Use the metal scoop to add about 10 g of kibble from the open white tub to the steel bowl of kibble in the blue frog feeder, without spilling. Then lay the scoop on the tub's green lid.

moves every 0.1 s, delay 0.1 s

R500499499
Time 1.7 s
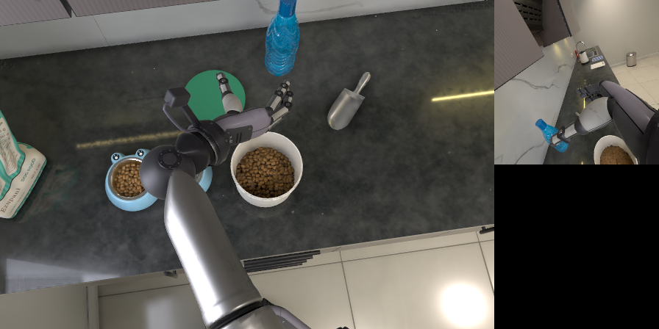C573 R506650323508536593599509488081t513490603i518589604m503590605r489590602e514632220

R501501500500498498500
R503504501499496496500e507497499
R507508503498492493500e513494499
R510512505496488489500e517493498
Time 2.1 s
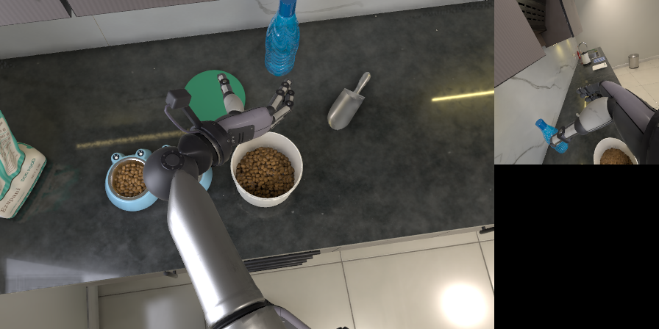C573 R507652324505537593600504492081t513490603i518589604m503590605r489590602e516631220

R513515507496485487500
R513517507495484485500e510496492
R513517507495483485500e502499489
R513517507495483485500e497501488
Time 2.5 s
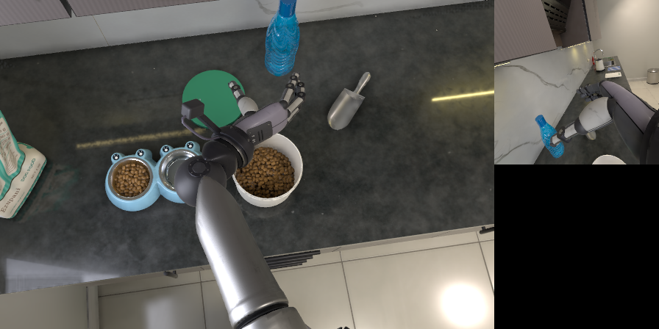C573 R512658327495542591598487512081t513490603i518589604m503590605r489590602e520629217

R514517508495483485500e496502491
R514517508495483485500
R514518509495483485500
R514518509495484485500
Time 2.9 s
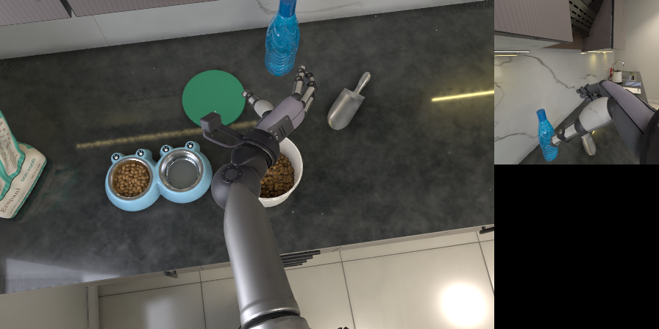C573 R517664330484550585590471533081t513490603i518589604m503590605r489590602e519630215

R514519509495484485500
R514519509495484484500
R514519509495483485500
R514519509495483485500e520493516
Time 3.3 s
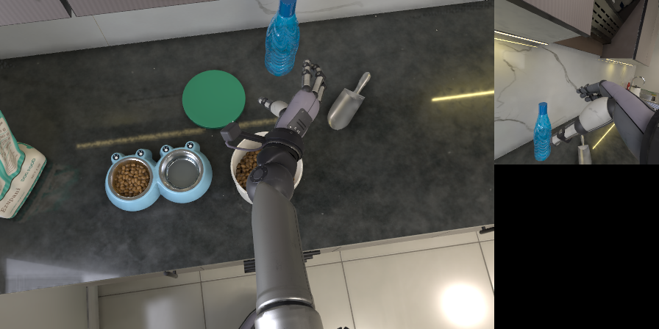C573 R521672334478558578574458552081t513490603i518589604m503590605r489590602e521629218

R514519509495483485500e519494518
R514519509495483484500e516496519
R513519510495483484500e517497521
R514520510495483484500e518498522
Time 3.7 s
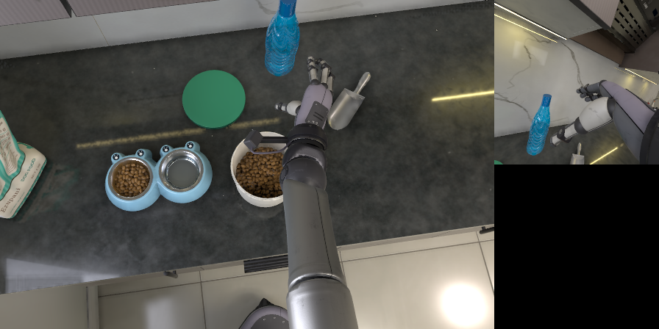C573 R527680338474569568549449570081t513490603i518589604m503590605r489590602e527627225

R514520510495483485500e520499523
R514520510495482485500e521500524
R514521510495482485500e522502524
R515522510495483484500e522503525
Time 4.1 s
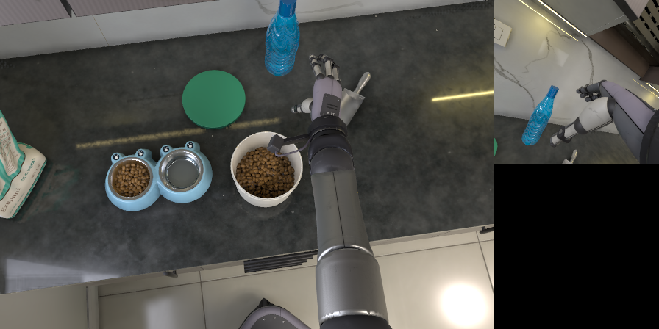C573 R532687341474577559527447581081t513490603i518589604m503590605r489590602e535627233

R515522511495483484500e522505525
R515522511495483484500e522506526
R515523511495483485500e522508526
R516523511496483485500e519509526
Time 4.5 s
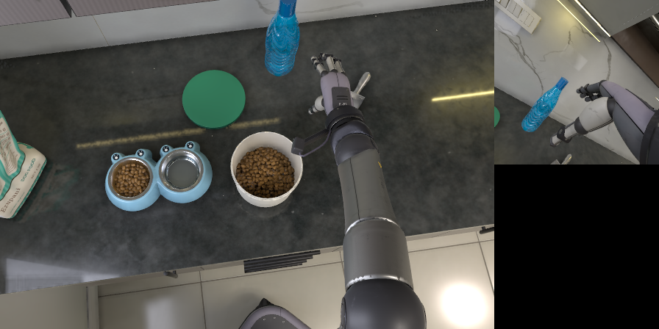C573 R538695345479585549499450587081t513490603i518589604m503590605r489590602e543629242

R516524512496483485500e513512527
R517525512495483484500e503514529
R517526513495483484500e493517532
R517527513495483484500e484521535
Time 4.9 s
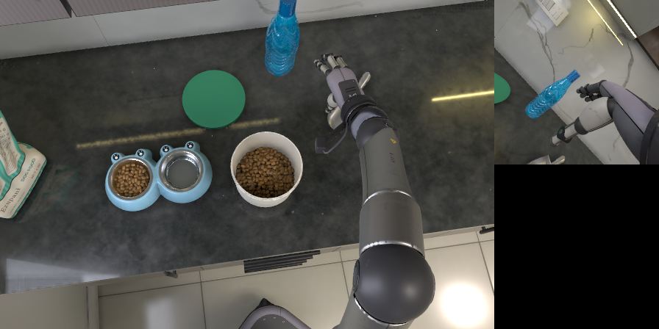C573 R545705349486591540472458586081t513490603i518589604m503590605r489590602e545634253

R518528513495483485500e480526537
R519529513495483485500e483529538
R520530514495483485500
R521532515495484484500
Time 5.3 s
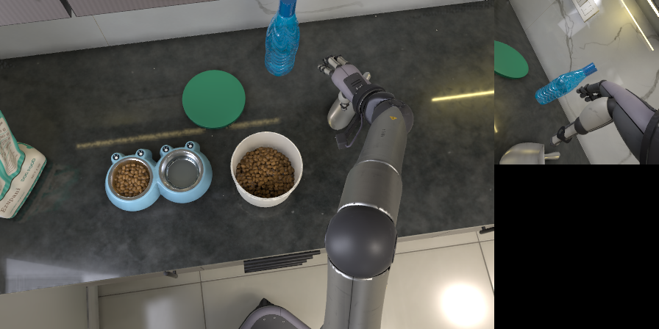C573 R552715354496595532447471580081t513490603i518589604m503590605r489590602e539644266

R523535517495484485500
R525537518496483485500
R527540519496484485500
R528543520496485486500
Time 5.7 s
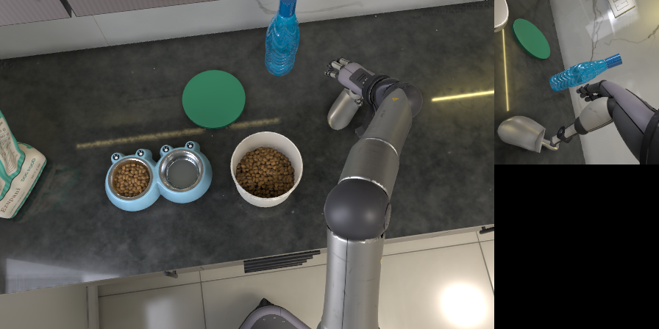C573 R561729361508596526427488568081t513490603i518589604m503590605r489590602e544657277

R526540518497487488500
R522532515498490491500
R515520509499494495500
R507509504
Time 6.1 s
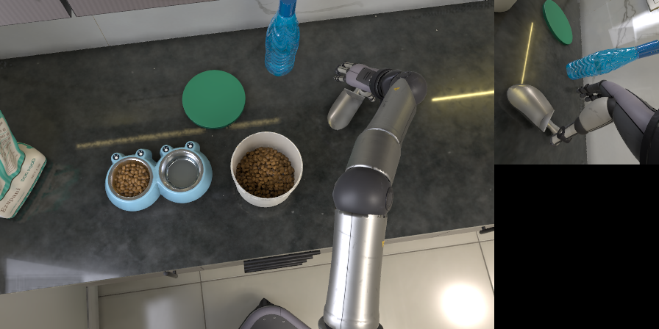C573 R570742367516596524418500558081t513490603i518589604m503590605r489590602e550672284

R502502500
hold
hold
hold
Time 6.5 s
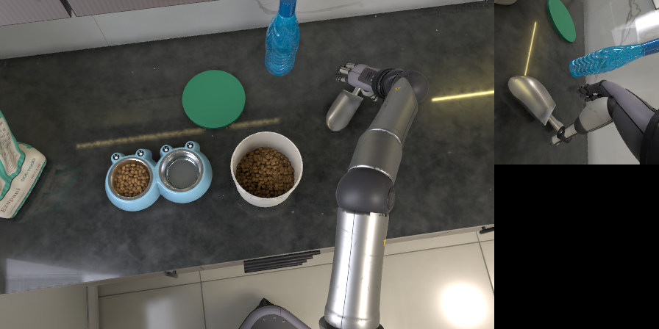C573 R570742367516596524418500557081t513490603i518589604m503590605r489590602e551673285

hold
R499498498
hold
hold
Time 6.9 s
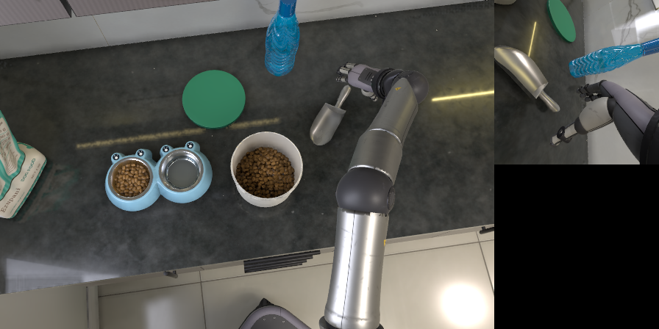C573 R570742367516596524418500557081t513490603i518589604m503590605r489590602e551673285

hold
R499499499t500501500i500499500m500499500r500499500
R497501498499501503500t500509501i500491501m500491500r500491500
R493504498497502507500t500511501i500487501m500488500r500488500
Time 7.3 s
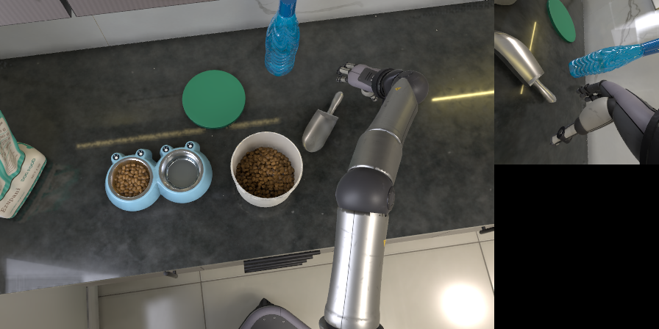C573 R570742367516596524418499557081t513492604i518586605m503588605r490588602e551673285

R489509497495503512500t500515501i500486501m500488500r500488500
R485512497493503516500t500513500i500488500m500488500r500488500
R483515497493504519500t500505500i500501500m500496500r500494500
R483517497492504520500t500509500i500496500m500497500r500493500
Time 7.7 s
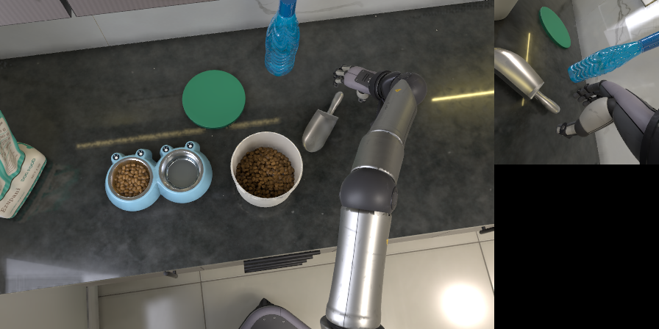C573 R564747366496599515422488562054t513507605i518573606m503573605r490572602e554678286

R485523497494503517500t500503500m500497500r500497500
R489528497495503513500t500504500i500497500m500495500r500496500
R493529497497502508500t500501500i500497500m500495500
R497525498t500510499i500495500m500498500
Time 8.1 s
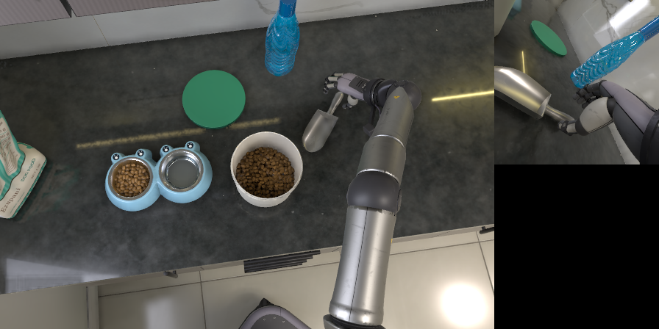C573 R560756365482598510427480565046t513511605i518570606m503569605r490569602e558687287

R499516498t499500500i500498500m500498500
Rt500507499i500496499m500497499
Rt500495500i500501500m500499500
Ri500501500
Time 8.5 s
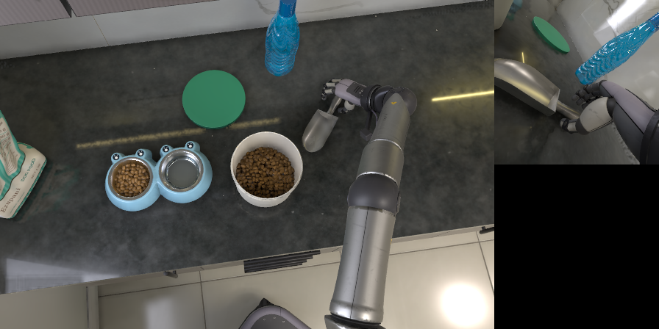C573 R560760365481598509427480565038t513516604i518566605m503567605r490568602e559691287

hold
R499500499t500504500i500495500m500496500r500496500
R499504499t500505500m500495500r500495500
R499509499501500500500i500495500m500495500r500495500
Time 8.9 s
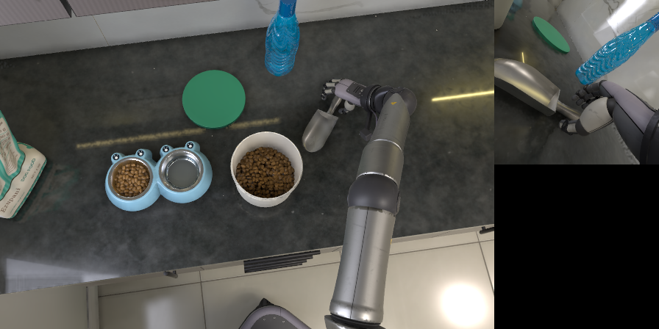C573 R559761365481598509427480565036t513515604i518563606m503564605r490565602e559691287

Rt500504500i500494500m500495500r500495500
Rt500504500i500494500m500495500r500495500
R499500498i500494500m500495500r500495500
Rt500504500i500494500m500495500r500495500
